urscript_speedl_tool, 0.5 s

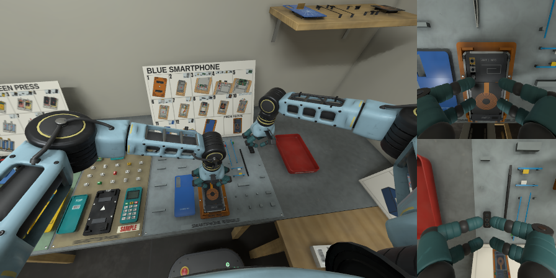R 203 523 407, 0 100 0, -99 0 -14, 8, tips 18 -12 109, 19 12 109, -19 12 109, -19 -13 109. L 10 563 255, 0 100 0, 99 0 12, 31, tips 19 24 109, 19 -24 109, -19 -24 110, -19 24 109. Base. Head -8 50. Camera 599, 0 77 64, 100 0 0

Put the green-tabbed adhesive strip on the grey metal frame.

speedl(in_tool([-0.002, 0.000, 0.002, 0.00, 0.00, 0.00]), a=5) # right
rq_move(228) # right
set_thumb([0.000, -0.006, 0.000]) # right
set_index([0.000, 0.006, 0.000]) # right
set_middle([0.000, 0.005, 0.000]) # right
set_ring([0.000, -0.004, 0.000]) # right
speedl(in_tool([0.001, -0.003, 0.000, 0.00, 0.00, 0.00]), a=5) # left
rq_move(174) # left
set_thumb([0.000, 0.007, 0.003]) # left
set_index([0.000, -0.008, 0.003]) # left
set_middle([0.000, -0.008, 0.003]) # left
set_ring([0.000, 0.008, 0.004]) # left
set_base([0.000, 0.000, 0.000])
set_head([0.00, 0.00])
